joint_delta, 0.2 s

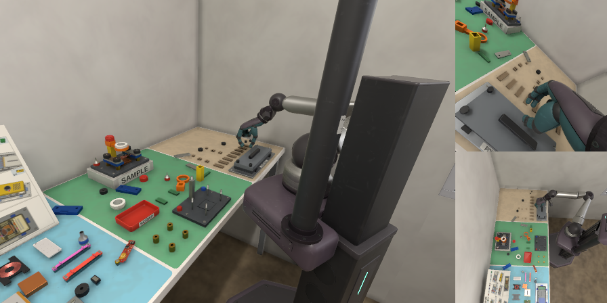R joints 84 79 92 111 -70 53 -15, 485 -98 87, -1 0 -100, 77 64 -1, 24, tips 15 28 124, 24 66 125, 6 67 126, -10 40 66, -21 39 60. Torso joints 624. Base. Camera -301 518 487, 77 -50 -41, -52 -85 6

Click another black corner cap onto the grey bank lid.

R457483468412466474567499t500500500i500500500m500500500r500500500l500500500 B500500500
